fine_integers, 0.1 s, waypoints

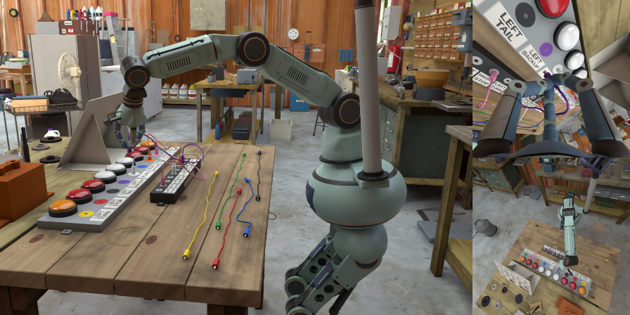R 648 168 154, 22 -30 -93, 44 -82 37, 1, tips 0 -4 142, 10 2 144, -10 2 144. Base. Camera 200 1369 464, 9 -96 -27, -100 -9 1
64755,16805,15442,26880,6900,2028,67,0,-446,14158,1025,154,14423,-1005,162,14421,0,0,0

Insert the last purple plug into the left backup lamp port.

66693,16139,11261,24881,6179,2168,2509,0,1384,12830,-2162,-1235,11770,2094,-1254,11784,3,4,1
